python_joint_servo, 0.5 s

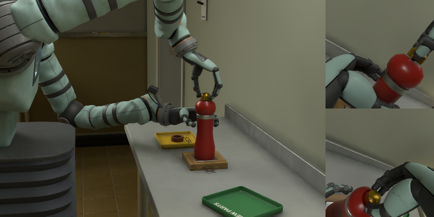R joints 122 30 -106 94 113 -98 154, 525 -25 190, 0 0 -100, 80 -60 0, 23, tips 13 21 104, 20 56 106, 5 58 105. L joints 25 20 -33 104 16 -25 108, 525 -18 111, 25 -96 -12, -97 -25 0, 54, tips 13 -6 105, 20 -73 106, 5 -72 105. Torso joints 226. Base. Camera 206 -1168 428, 17 96 -23, 98 -18 0
right.servo_j([2.137, 0.531, -1.845, 1.643, 1.974, -1.703, 2.685])
right.gripper.move(0.023)
right.move_thumb(0.013, 0.021, 0.104)
right.move_index(0.020, 0.056, 0.106)
right.move_middle(0.005, 0.058, 0.105)
left.servo_j([0.435, 0.341, -0.572, 1.824, 0.273, -0.442, 1.890])
left.gripper.move(0.054)
left.move_thumb(0.013, -0.006, 0.105)
left.move_index(0.020, -0.073, 0.106)
left.move_middle(0.005, -0.072, 0.105)
torso.move(0.226)
base.move(0.000, 0.000, 0.000)

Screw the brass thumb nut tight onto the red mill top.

right.servo_j([1.851, 0.865, -1.578, 1.870, 1.473, -1.147, 1.494])
right.gripper.move(0.027)
right.move_thumb(0.012, 0.020, 0.104)
right.move_index(0.020, 0.059, 0.106)
right.move_middle(0.005, 0.059, 0.105)
left.servo_j([0.433, 0.340, -0.573, 1.817, 0.270, -0.434, 1.888])
left.gripper.move(0.055)
left.move_middle(0.005, -0.073, 0.105)
torso.move(0.228)
